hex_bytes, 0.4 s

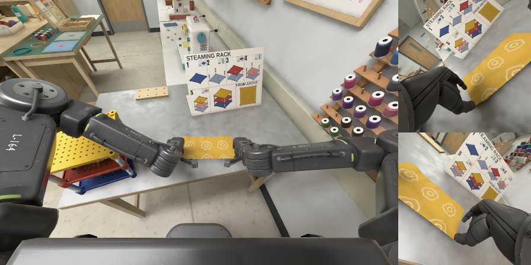R 149 508 293, 0 99 14, 0 -14 99, 17, tips 12 18 105, 13 60 106, 5 37 62, -8 34 55, -18 33 50. L -73 508 293, 1 99 13, -4 13 -99, 17, tips 13 -18 104, 13 -60 105, 6 -36 63, -8 -34 56, -18 -33 50. Base. Head 0 52. Camera 562, 0 79 61, 100 0 0

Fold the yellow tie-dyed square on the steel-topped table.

83F82E7EE8108037F2DD680784C7ED8097AD7ED8008008008008008007FF8007F37907C67CE8017EC851C82800800800800800800800800800800800800800800800800800800800800
